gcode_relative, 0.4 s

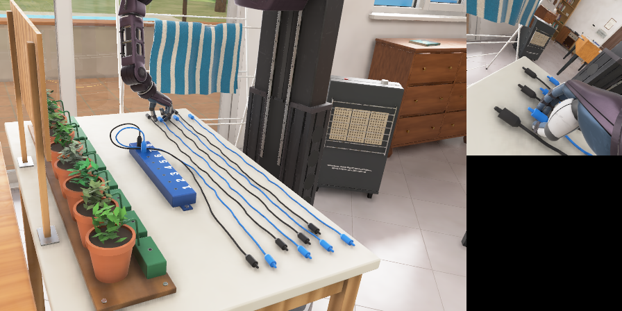R 155 -332 12, -8 -12 -99, -97 25 5, 18, tips 13 24 104, 20 54 105, 6 55 105, -8 34 55, -18 33 50. Base. Camera 1025 857 536, -66 -63 -40, -72 69 9

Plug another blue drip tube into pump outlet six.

G91 G1 X0.1 Y-0.3 Z-0.1 A0.0 B0.0 C0.0 S0.0
M100 (thumb) 5.2 35.8 -21.3
M100 (index) -3.5 -19.6 -8.2
M100 (middle) -1.7 -18.6 -9.4
M100 (ring) 0.0 0.1 -3.9
M100 (little) 0.9 0.0 -3.5
